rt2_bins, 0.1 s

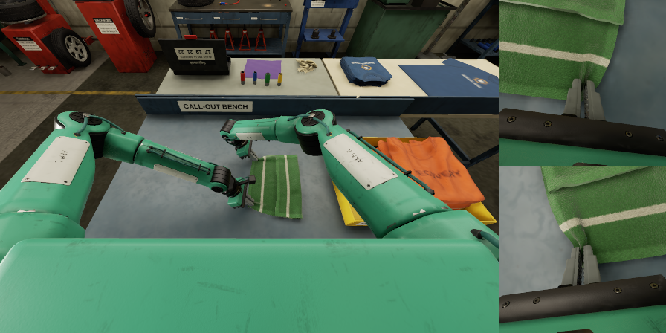R 633 -26 818, -6 -52 -85, -99 12 0, 5. L 397 -4 818, -6 -52 -85, -99 12 0, 7. Base. Head 0 56. Camera 126 1 1496, 56 0 -83, 0 -100 0

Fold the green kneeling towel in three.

0 128 127 131 130 128 127 245 128 127 131 130 127 128 240 128 128 128 128 128
